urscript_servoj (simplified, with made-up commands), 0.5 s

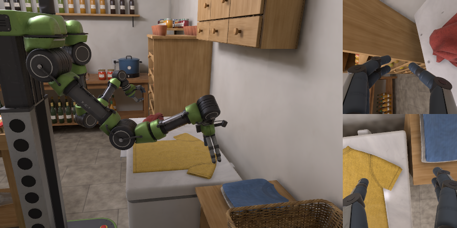R joints 12 39 78 44 -109 91, 702 -273 991, 21 0 -98, 1 -100 0, 126, tips 0 -75 146, 12 74 147, -12 74 147. L joints 44 -3 138 14 -110 14, 437 512 1044, 70 58 -43, -12 -49 -86, 36, tips 0 27 145, 12 -26 146, -12 -26 146. Torso joints 617. Base. Camera 389 -1193 1484, 14 94 -32, 99 -15 1
right: servoj([0.2116, 0.6753, 1.3641, 0.7759, -1.9005, 1.5918])
right: rq_move(0)
right: set_thumb([0.000, -0.075, 0.146])
right: set_index([0.012, 0.074, 0.147])
right: set_middle([-0.012, 0.074, 0.147])
left: servoj([0.7605, -0.0492, 2.4149, 0.2382, -1.9124, 0.2518])
left: rq_move(183)
left: set_thumb([0.000, 0.027, 0.145])
left: set_index([0.012, -0.026, 0.146])
left: set_middle([-0.012, -0.026, 0.146])
set_torso([0.617])
set_base([0.000, 0.000, 0.0000])

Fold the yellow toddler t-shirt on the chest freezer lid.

left: servoj([0.6746, -0.0846, 2.4438, 0.4098, -1.9281, 0.6071])
left: rq_move(176)
left: set_thumb([0.000, 0.029, 0.146])
left: set_index([0.012, -0.028, 0.147])
left: set_middle([-0.012, -0.028, 0.147])
set_base([0.000, 0.000, -0.0001])
